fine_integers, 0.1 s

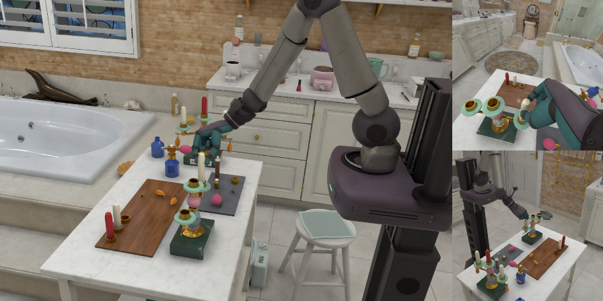R 517 -43 1060, 10 47 -88, 99 -17 2, 5, tips 15 34 124, 15 63 126, 6 45 63, -10 43 56, -22 42 51. Base. Camera 311 981 1602, 12 -89 -44, -99 -15 4
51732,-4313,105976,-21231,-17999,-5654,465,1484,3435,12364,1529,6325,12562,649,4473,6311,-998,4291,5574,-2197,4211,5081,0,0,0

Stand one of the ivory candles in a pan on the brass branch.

51721,-4304,105436,-21234,-17996,-5607,0,2034,7419,10170,2538,1863,9865,646,4476,6303,-1010,4317,5564,-2161,4211,5073,-1,-4,0
